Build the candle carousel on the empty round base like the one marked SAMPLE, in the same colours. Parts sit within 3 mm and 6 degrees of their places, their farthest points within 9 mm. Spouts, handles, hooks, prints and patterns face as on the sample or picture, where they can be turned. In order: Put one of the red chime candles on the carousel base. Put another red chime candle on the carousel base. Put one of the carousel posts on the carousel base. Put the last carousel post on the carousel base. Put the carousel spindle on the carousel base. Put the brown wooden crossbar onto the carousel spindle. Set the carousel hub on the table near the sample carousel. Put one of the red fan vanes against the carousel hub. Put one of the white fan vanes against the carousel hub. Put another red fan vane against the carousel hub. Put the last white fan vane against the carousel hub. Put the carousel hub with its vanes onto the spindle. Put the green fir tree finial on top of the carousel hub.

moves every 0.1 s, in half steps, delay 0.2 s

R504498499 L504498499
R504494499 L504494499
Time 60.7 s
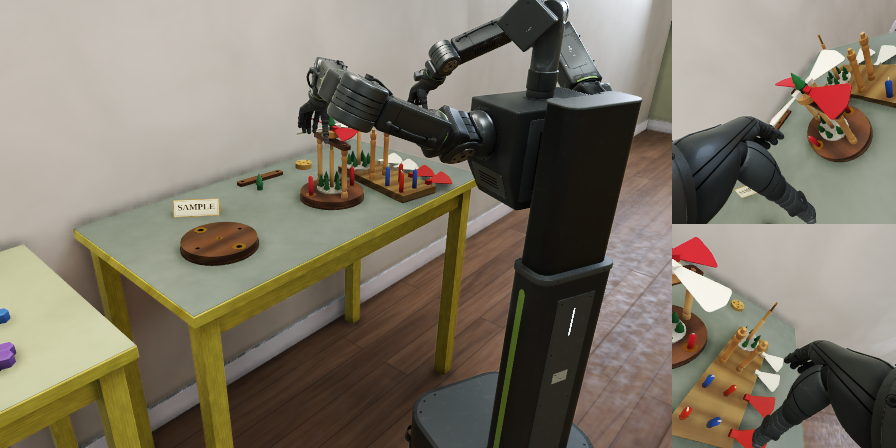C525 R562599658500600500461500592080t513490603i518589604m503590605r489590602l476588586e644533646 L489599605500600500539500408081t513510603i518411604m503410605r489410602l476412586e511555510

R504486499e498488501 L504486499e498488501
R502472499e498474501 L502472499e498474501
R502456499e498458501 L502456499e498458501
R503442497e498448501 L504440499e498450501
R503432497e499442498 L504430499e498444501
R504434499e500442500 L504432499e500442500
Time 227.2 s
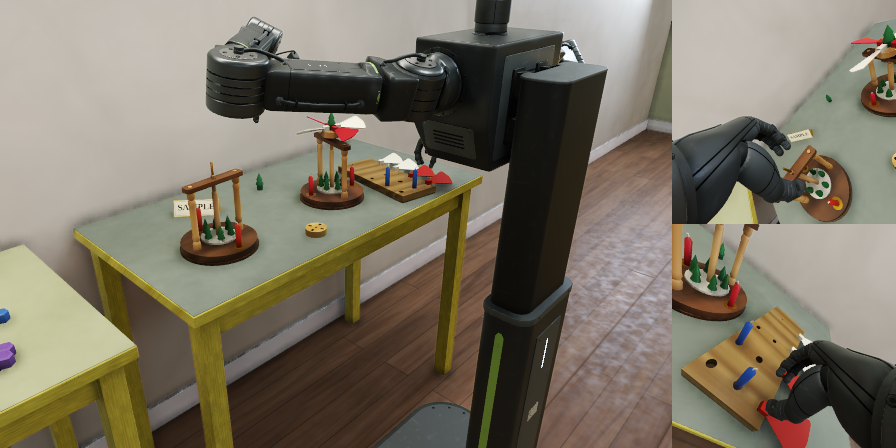C525 R572639657495600496439500580030t513518604i520561605m505560605r492534556l482533550e653557630 L452574561500600500560500420041t513487604i520435605m506434606r491466555l482467550e463537466

R506520500
hold
hold
hold
hold
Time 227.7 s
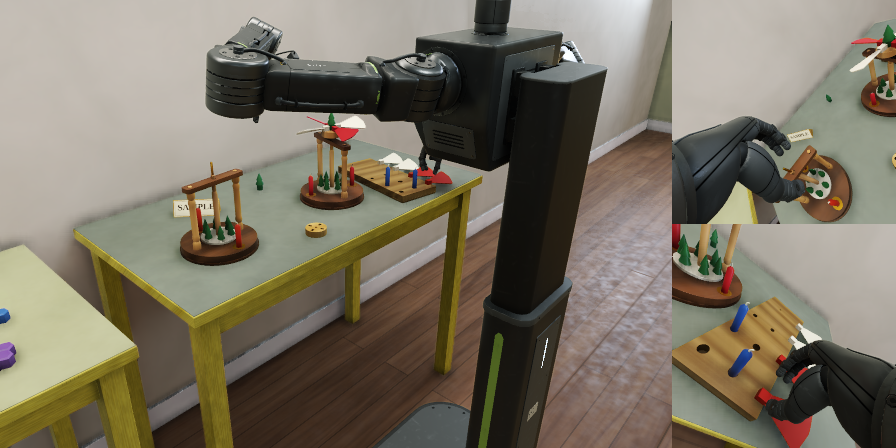C525 R574643658495600496441500580030t513518604i520561605m505560605r492534556l482533550e653558630 L452574561500600500560500420041t513487604i520435605m506434606r491466555l482467550e463537466

hold
hold
R499500496
hold
hold
R499498498
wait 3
R502512499
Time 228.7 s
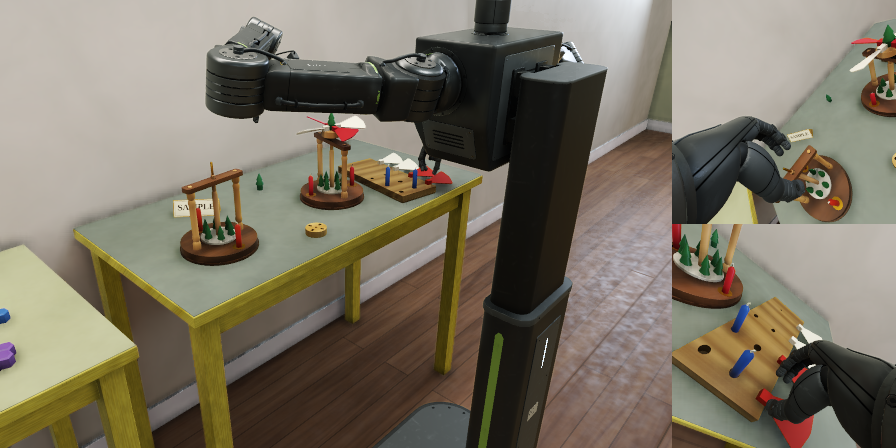C525 R573643658495600496440500580030t513518604i520561605m505560605r492534556l482533550e653559630 L451574561500600500560500420041t513487604i520435605m506434606r491466555l482467550e463537466

R504526499499502498500t500503500i500497500m500497500
R504536499i500498500m500498500
R504540499t500508499i499496500m500496499r500500498l501500498
R501534497t500504500i500496500m500496500r500501500l501500500
R501526497t500504500i500495500m500495500r500500501
Ri500495500m500496500r500500501l500500501
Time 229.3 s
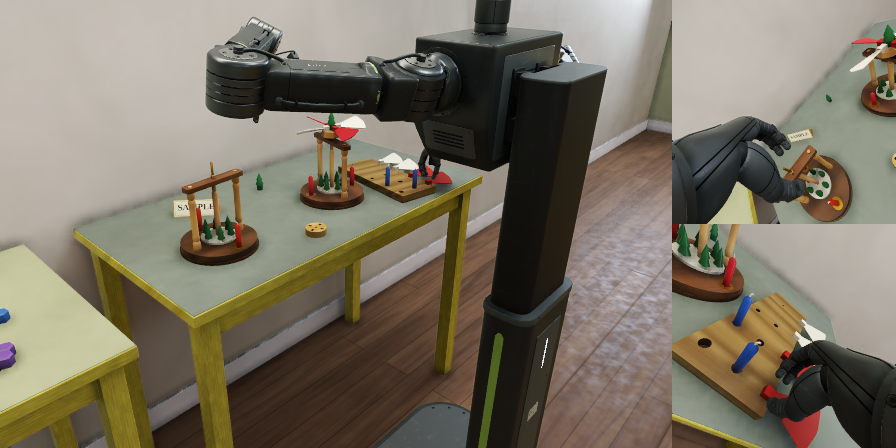C525 R574649658496600496441501581021t513523604i520557605m505557605r492534555l482533549e651563630 L451574561500600500560500420041t513487604i520435605m506434606r491466555l482467550e463537466

Rt500503500i500495500m500495500
Rt500504500i500495500m500495500
Ri500495500m500495500
Rt500501500i500499500m500499500
Rt500506498i499497498m500498498r500500499l500500499
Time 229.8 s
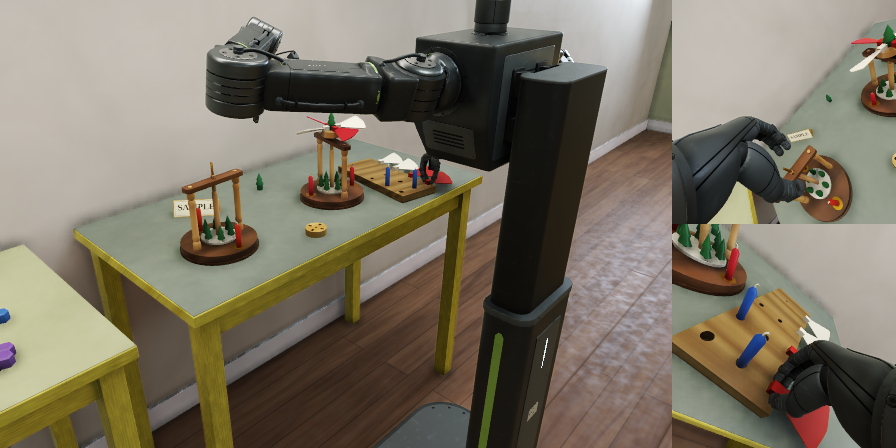C525 R574651658496600496441501581012t513526605i520550606m506551606r492534556l482533550e651564630 L451574561500600500560500420041t513487604i520435605m506434606r491466555l482467550e463537466

Rt501512496i499495498m499495497r500500497l500500498
Rt501514495i499494498m499494497l501500498
R504500499t501513496i499494498r500500498l501500498
Ri499493497m500493497r500500498l501500498
Rr500500498l500500498
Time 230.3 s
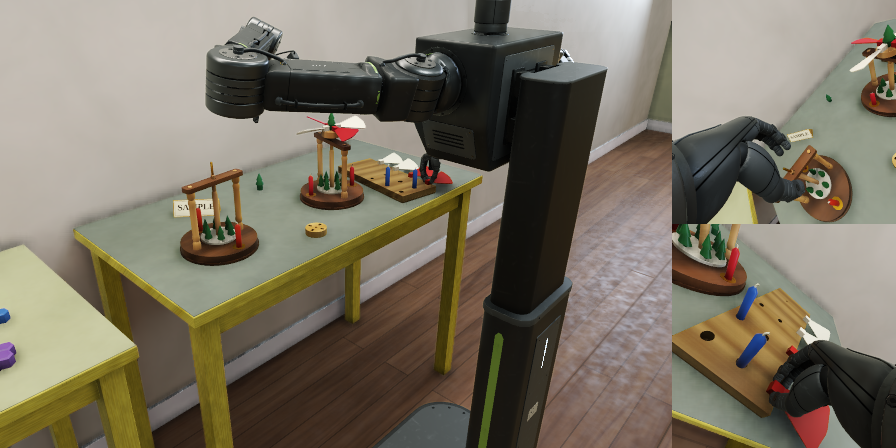C525 R574651658496600496441501581010t513528604i520550605m505550605r492534553l482533548e651564630 L451574561500600500560500420041t513487604i520435605m506434606r491466555l482467550e463537466

Ri499493498r500500498l500500498
hold
Rr500500498l500500498
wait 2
Rm499494498r500501498l500501499
hold
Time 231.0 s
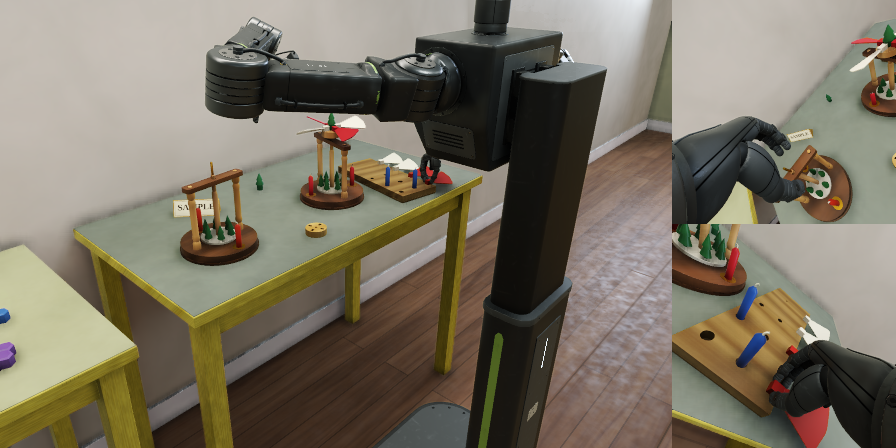C525 R574651658496600496441501581010t513527604i520550605m505550605r492534548l482533544e651564630 L451575561500600500560500420041t513487604i520435605m506434606r491466555l482467550e463537466

hold
R502494499
R502480499
R502462499m500493497r499501499l500501499
R501444497
R494430487500498500500
R484416476500496500500
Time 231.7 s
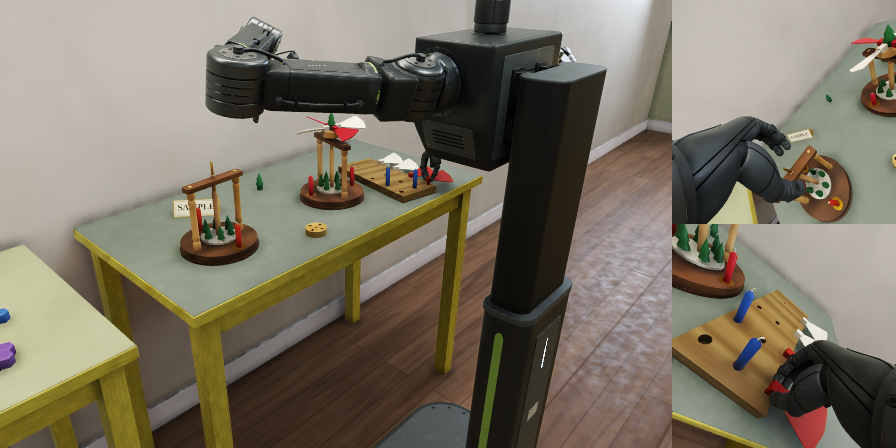C525 R574647658496600496441501581009t513527604i520550605m506550605r491535547l482535543e652561630 L452574561500600500560500420041t513487604i520435605m506434606r491466555l482467550e463537466

R467412456500490500500
R450418434500486500500
R432432416501480497500
R419452406501476497500e460532521
R407472401501472497500e443554526
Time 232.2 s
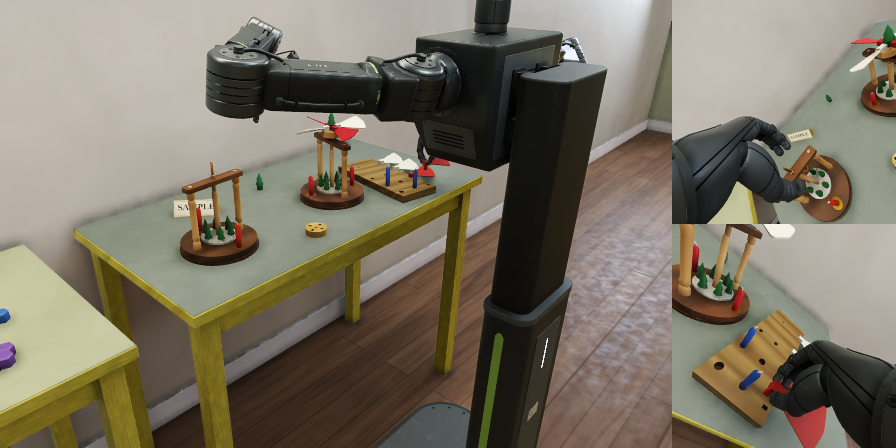C525 R567631649497600496436501577009t513527604i520549605m506550605r491535547l482535543e653556630 L452574561500600500560500420041t513487604i520435605m506434606r491466555l482467550e463537466

R397490404502468499500
R392506408502468499500
R387518413502470499500
R386524416502474499500
R385528418502478499500
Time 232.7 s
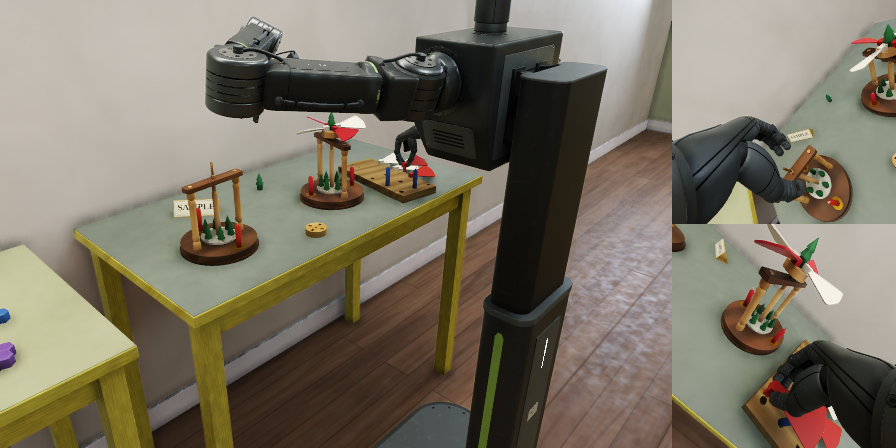C525 R546629631499600497422501562009t513527604i520549605m506550605r491535547l482535543e638570635 L451575561500600500560500420041t513487604i520435605m506434606r491466555l482467550e463537466

R384528416502482499500e373578495
R384526416502486499500
R386526416503490501500
R388524415503492501500
R389524413
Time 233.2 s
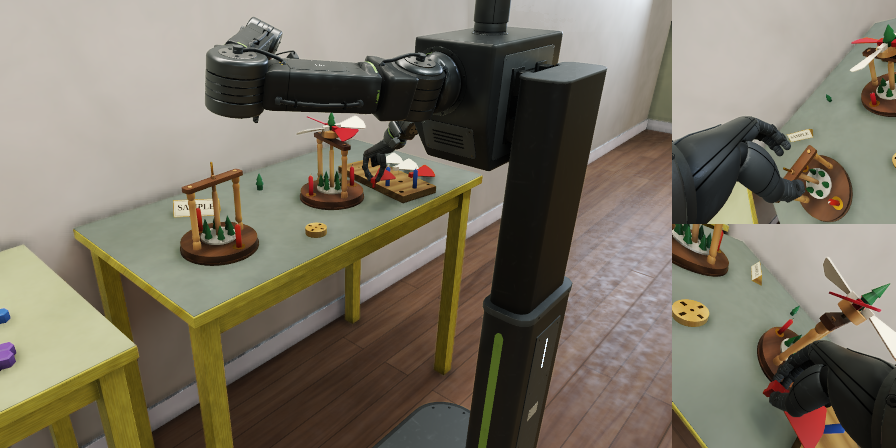C525 R523635614500600498415501552009t513527604i520549605m506550605r491535547l482535543e613587633 L451575561500600500560500420041t513487604i520435605m506434606r491466555l482467550e463537466

R389522413502496499500e370542450
R394524413e374534445
R397526419e383526440
R411526427503500501500e401520438
R427526441
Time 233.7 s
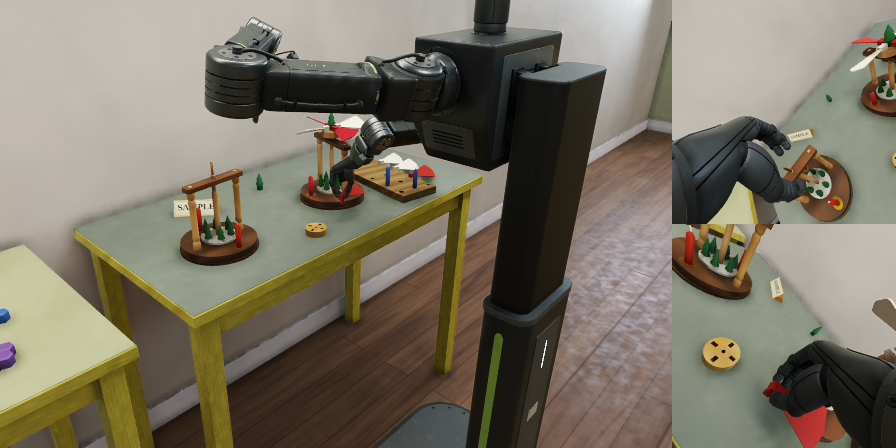C525 R500640597501600499413501550009t513527604i520549605m506550605r491535547l482535543e587596623 L451575561500600500560500420041t513487604i520435605m506434606r491466555l482467550e463537466

R449526457
R473526475
R490522488
hold
R503506501
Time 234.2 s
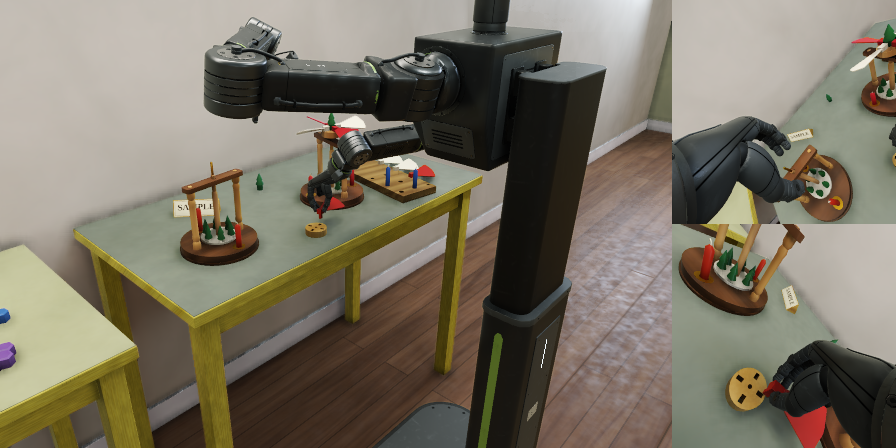C525 R490646588501600500413501550009t513527604i520549605m506550605r491535547l482535543e577598615 L451575561500600500560500420041t513487604i520435605m506434606r491466555l482467550e463537466

hold
R503500501
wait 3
R503498501
hold
hold
R503502501507498502500t502518493i498490496m499492496r500501500
R502508499513496502500t503520493i498489496m499491496
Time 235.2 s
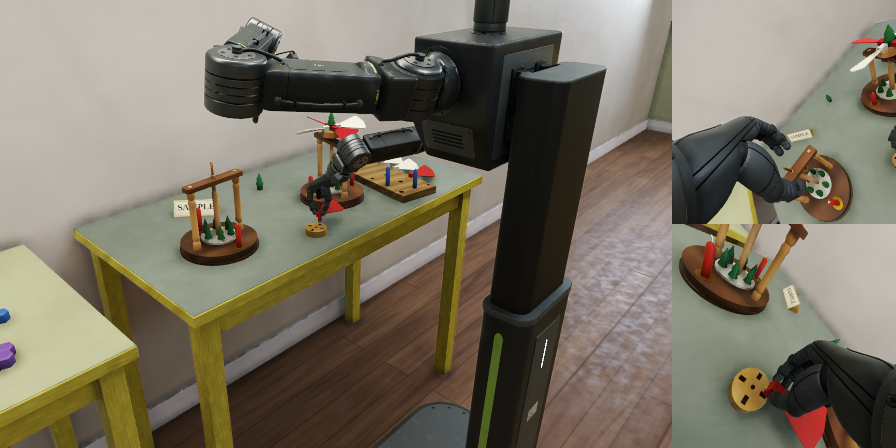C525 R489647589500600500413500550009t513527604i520549605m506550605r491535547l482535543e577599614 L451575561500600500560500420041t513487604i520435605m506434606r491466555l482467550e463537466

R504512499513496502500t503521492i498488496m499490496
R504514499
R504512499i498488495
R502512499
R502514499
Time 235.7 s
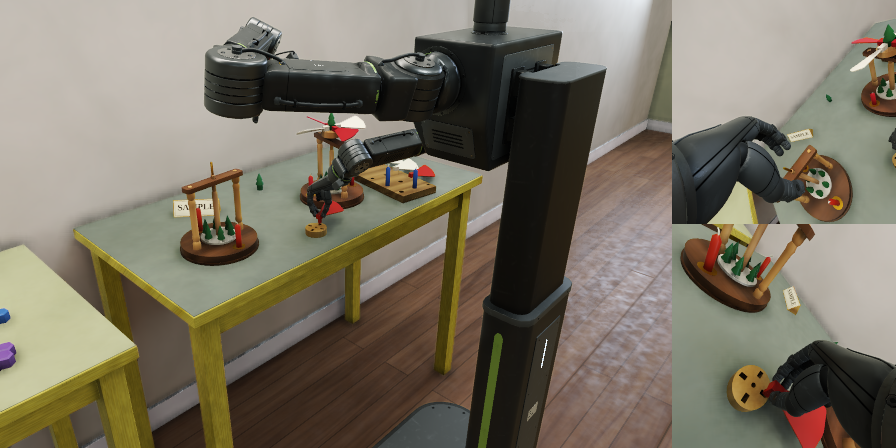C525 R489649589500600506412496548009t513528604i520549606m505549605r491536547l482535543e576599613 L451575561500600500560500420041t513487604i520435605m506434606r491466555l482467550e463537466

R502516499
R502518499
R504522501
R504524501
R504524501
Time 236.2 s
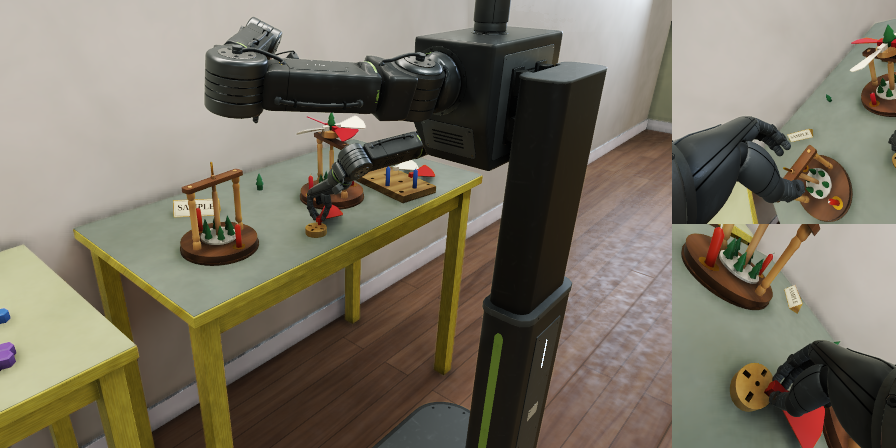C525 R489652589499600507412496548008t513528604i520549605m505549605r491536547l482535543e577600612 L451574561500600500560500420041t513487604i520435605m506434606r491466555l482467550e463537466

R502520499
hold
hold
hold
R504502501
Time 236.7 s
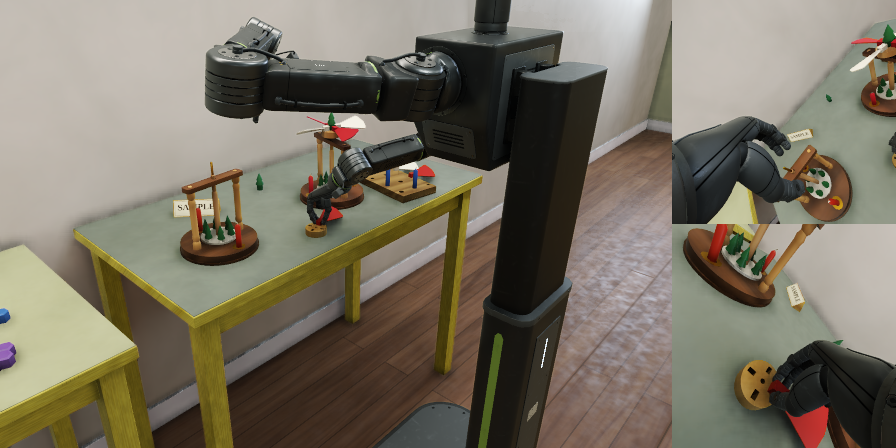C525 R489654589499600506412496548008t513528604i520549605m505549605r491536547l482535543e577601612 L451574561500600500560500420041t513487604i520435605m506434606r491466555l482467550e463537466

R504496501
R504494501
hold
R504494501501504502500
R504496501501510502500
R506496498500522500500e488504487
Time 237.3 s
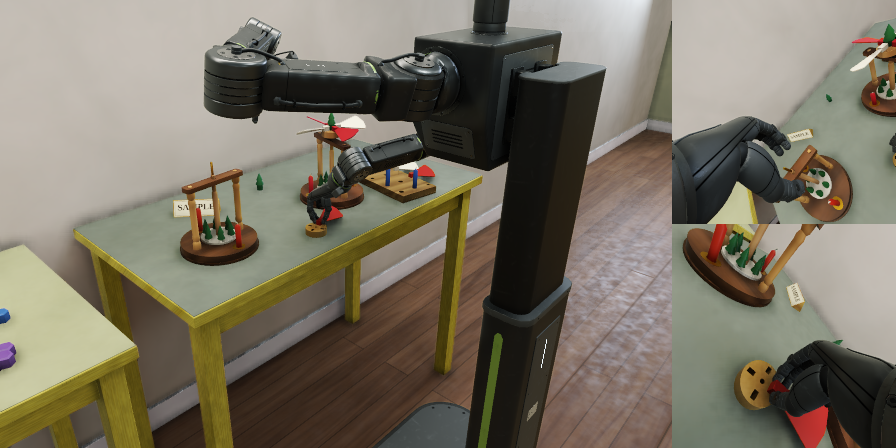C525 R489653589499600506412496548009t513528604i520549605m505549605r491536547l482535543e577601612 L451575561500600500560500420041t513487604i520435605m506434606r491466555l482467550e463537466

R505498494500530500500e477498486
R504498486498538501500e438448515
R506498486498542501500e388374539
R510498497502546499500e366340533
R513500509503550497500e374346505
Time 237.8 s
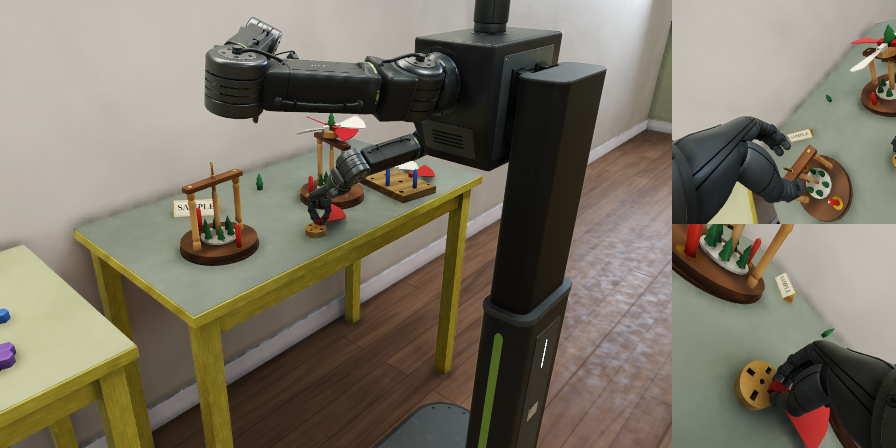C525 R490653586500600505424496564009t513528604i520549605m505549605r491536547l482535543e569595613 L451574561500600500560500420041t513487604i520435605m506434606r491466555l482467550e463537466

R513498515503552497500e394376476
R511496509501550497500e414402459
R509496501502548499500e430426450
R508496498502546499500e442444447
R505496496502540499500e456462451
